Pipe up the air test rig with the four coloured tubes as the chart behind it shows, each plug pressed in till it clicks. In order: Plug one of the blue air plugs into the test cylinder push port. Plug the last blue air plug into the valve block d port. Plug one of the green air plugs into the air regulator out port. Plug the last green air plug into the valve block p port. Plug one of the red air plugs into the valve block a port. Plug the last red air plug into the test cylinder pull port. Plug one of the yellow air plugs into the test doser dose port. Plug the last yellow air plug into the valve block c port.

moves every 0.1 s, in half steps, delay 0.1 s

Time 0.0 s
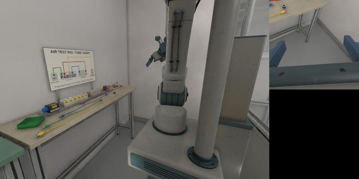C514 R529508471472550582582468547110e527452341

hold
B500500498
B501500491
B502500482
B503500471
B504500462
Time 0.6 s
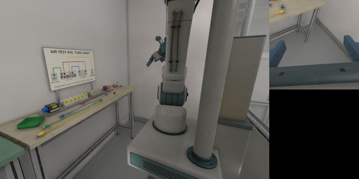C514 R530508472474550583583468545110e526452342

R501500501 B505500453
R501500501 B506500445
B506500438
B507500432
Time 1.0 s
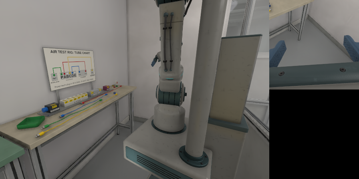C514 R541508475484550585588468535110e521452346

B508499426
B509499420
R500500500 B509499416
B509499414
